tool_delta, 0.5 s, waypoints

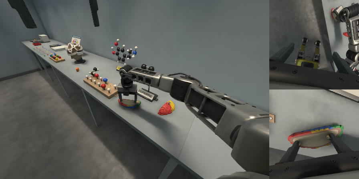R -42 440 469, 1 100 0, 99 -1 -16, 87. L -144 5 247, 0 100 0, 93 0 36, 110. Base. Camera 486, 0 60 80, 100 0 0

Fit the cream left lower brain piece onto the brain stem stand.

R500500479500500500490 L500500500 B500500500
